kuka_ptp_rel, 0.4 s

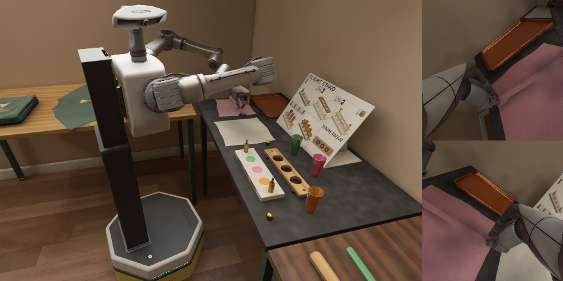R joints 95 26 -96 111 57 -87 127, 601 62 48, 0 0 -100, 96 -28 0, 0, tips 17 40 134, 17 61 135, 7 47 80, -11 43 71. L joints 77 72 -83 98 -107 43 -144, 656 259 45, 0 0 -100, -96 28 0, 0, tips 17 -40 135, 19 -50 134, 7 -48 68, -11 -47 60. Torso joints 632. Base. Camera -162 -1050 670, 39 75 -54, 89 -46 0

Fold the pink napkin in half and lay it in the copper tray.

R: PTP_REL {A1 -0.64, A2 -0.82, A3 -0.34, A4 -0.09, A5 -0.42, A6 -0.53, A7 1.12}
R: GRIP(4.3)
R: SET_thumb({thumb_x -0.7, thumb_y -3.8, thumb_z -0.1})
R: SET_index({index_x -0.4, index_y 3.5, index_z -0.2})
